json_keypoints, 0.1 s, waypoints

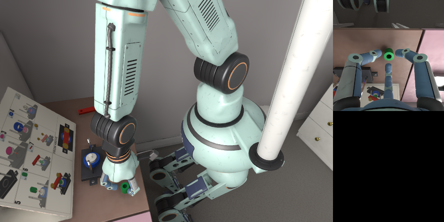R 274 154 34, 0 0 -100, 44 90 0, 37, tips 0 -27 147, 23 13 147, -23 13 146. Base. Camera 247 471 610, -20 -72 -67, -97 22 5
{"arm": {"points": [273.9, 153.9, 153.9, 261.4, 128.3, 34.0, 286.2, 179.3, 33.9], "thumb": [0.0, -26.6, 146.9], "index": [22.9, 13.1, 146.5], "middle": [-22.7, 13.0, 146.5]}, "base": [0.0, 0.0, 0.000]}

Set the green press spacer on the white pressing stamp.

{"arm": {"points": [274.3, 153.1, 141.9, 261.3, 128.0, 21.8, 286.5, 179.6, 22.1], "thumb": [0.0, -26.9, 146.0], "index": [23.0, 13.0, 146.5], "middle": [-22.7, 13.1, 146.4]}, "base": [-0.7, 0.1, 0.000]}
